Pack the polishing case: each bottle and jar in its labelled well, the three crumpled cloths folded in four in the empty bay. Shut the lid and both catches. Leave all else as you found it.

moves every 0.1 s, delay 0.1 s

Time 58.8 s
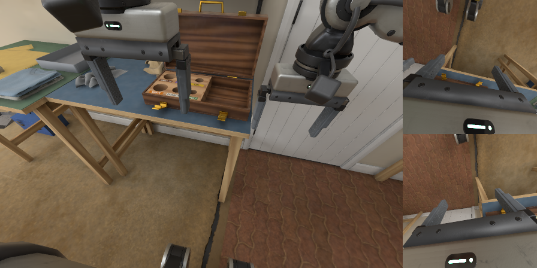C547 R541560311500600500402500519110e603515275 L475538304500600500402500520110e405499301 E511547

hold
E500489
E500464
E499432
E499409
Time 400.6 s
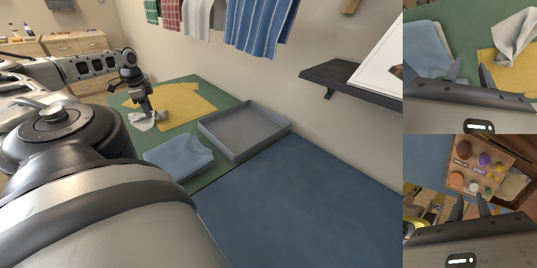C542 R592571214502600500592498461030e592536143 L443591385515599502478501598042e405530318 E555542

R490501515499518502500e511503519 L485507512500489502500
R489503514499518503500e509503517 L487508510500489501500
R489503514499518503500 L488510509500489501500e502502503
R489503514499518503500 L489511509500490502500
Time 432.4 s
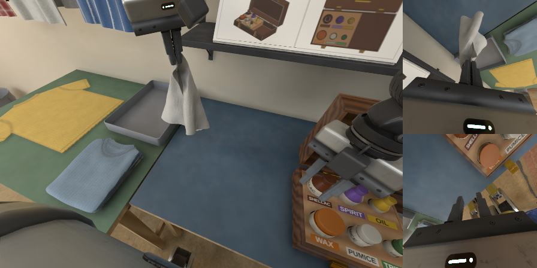C548 R553575283486599491555500416030e617537246 L483534334498593538405510472002e413482300 E520548

hold
hold
L503502502
L506505505
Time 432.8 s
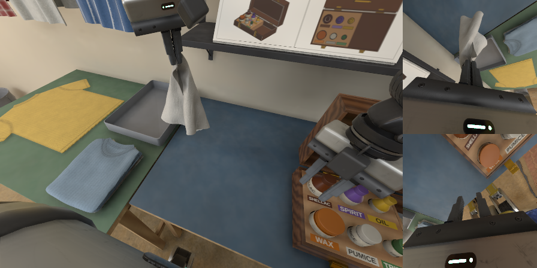C548 R553575283486599491555500416030e617537246 L483534334498593538405510472002e413482300 E520548

L510508509500501500500
L513511511500502499500
L515513513500502499500
L515513514500502499500e515501509
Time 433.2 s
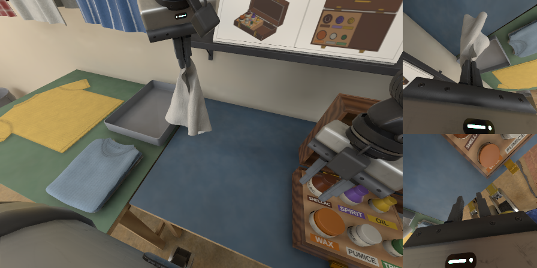C548 R553575283486599491555500416030e617537246 L488538338500593538404510473002e417482303 E520548

L513514511500503500500
L510515507499503500500
L506516503499502500500
L503517499499503501500
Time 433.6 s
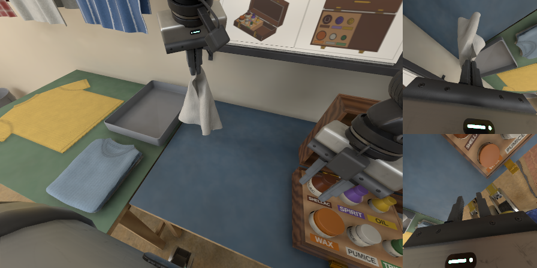C548 R553576283486599491555500416030e617537246 L493545343501593536403510477002e422484307 E520548

L501517496499503501500
L500517495498503501500
L499516492498502501500
L499513490498502501500
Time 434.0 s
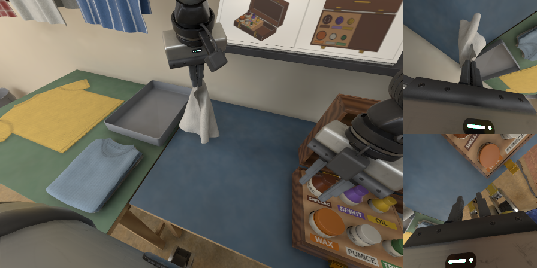C548 R553576283486599491555500416030e617537246 L494552341501594534402508481002e424486309 E520548

L499509486498502500500e499499499
L498507484498502500500e498498498
L497506482498502501500e498499498
L497506482497502501500e498500499
